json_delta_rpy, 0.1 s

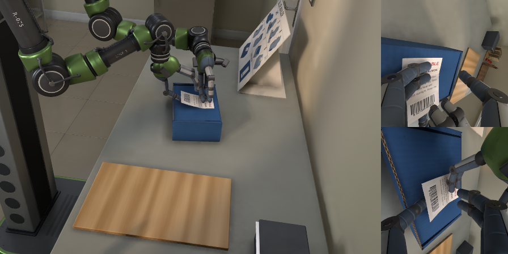R 541 7 117, 67 11 -74, 73 12 68, 50, tips 0 -37 144, 12 30 146, -12 30 147. L 610 1 112, 22 -67 -71, 22 -67 71, 48, tips 0 34 145, 12 -31 146, -12 -32 146. Base. Camera 642 -1070 757, -6 81 -59, 99 13 7

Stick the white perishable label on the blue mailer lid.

{"right": {"position": {"x": -7.8, "y": -1.4, "z": 0.8}, "rotation": {"roll": 0.1, "pitch": 0.2, "yaw": 0.0}, "grip": 0.38, "thumb": {"thumb_x": 0.0, "thumb_y": 1.2, "thumb_z": 0.6}}, "left": {"grip": 0.51, "middle": {"middle_x": 0.0, "middle_y": -1.3, "middle_z": 0.0}}}
